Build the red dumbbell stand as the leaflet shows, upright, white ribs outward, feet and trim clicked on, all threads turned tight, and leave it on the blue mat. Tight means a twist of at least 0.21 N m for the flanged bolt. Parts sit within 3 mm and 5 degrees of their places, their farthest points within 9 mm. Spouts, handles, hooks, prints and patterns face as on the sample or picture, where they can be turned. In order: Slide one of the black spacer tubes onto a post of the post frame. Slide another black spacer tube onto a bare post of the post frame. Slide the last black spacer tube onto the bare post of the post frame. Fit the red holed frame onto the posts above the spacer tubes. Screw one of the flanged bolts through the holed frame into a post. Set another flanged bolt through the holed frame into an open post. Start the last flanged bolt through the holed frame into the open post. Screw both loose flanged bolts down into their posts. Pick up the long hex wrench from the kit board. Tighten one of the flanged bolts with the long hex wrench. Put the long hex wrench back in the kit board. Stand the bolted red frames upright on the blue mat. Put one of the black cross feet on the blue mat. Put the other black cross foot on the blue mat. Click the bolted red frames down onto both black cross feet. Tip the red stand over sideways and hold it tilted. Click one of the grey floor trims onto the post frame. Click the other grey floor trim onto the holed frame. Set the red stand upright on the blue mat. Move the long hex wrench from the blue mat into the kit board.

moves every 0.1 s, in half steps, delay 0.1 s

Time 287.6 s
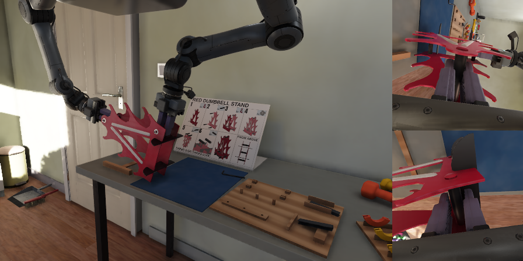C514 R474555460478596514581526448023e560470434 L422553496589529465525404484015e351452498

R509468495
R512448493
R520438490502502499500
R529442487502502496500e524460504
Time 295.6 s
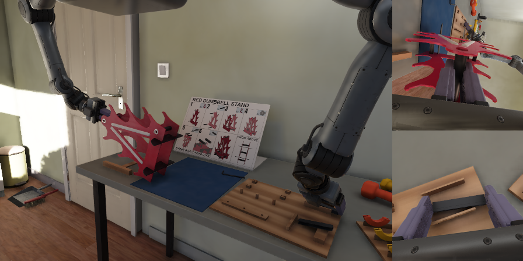C514 R601594419552571547568500426080e585473362 L421553496589530466526405483015e351452498

R496476498485498514500
R490480495476494522500
R483484491466492530500
R478486490459490536500e526446508
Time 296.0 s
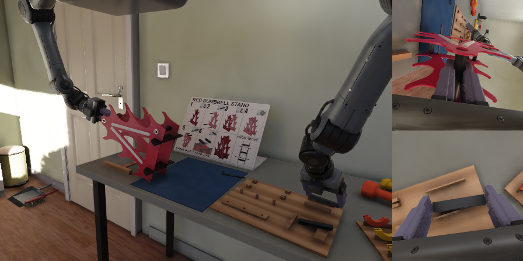C514 R599589418538585535570498429080e590462359 L421553496589530466526405483015e351452498

R477490488454490540500
R477502486452490541500
R476512484452490541500
R475512485452490541500
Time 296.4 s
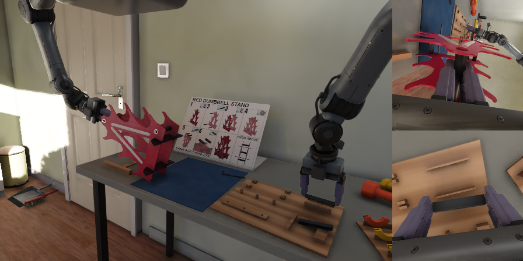C514 R594589415509600505577497436080e593459368 L421553496589530465526405483015e351452498

R476510487454492540500
R478508487456492536500
R482508490465492531500
R487514494476496522500
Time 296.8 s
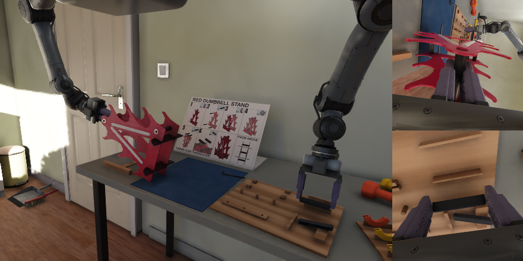C514 R589591413483595474582499442080e590465388 L421553496589530465526405483015e351452498

R492520495486498511500
R496526498493498504500
R501526497
R502518499
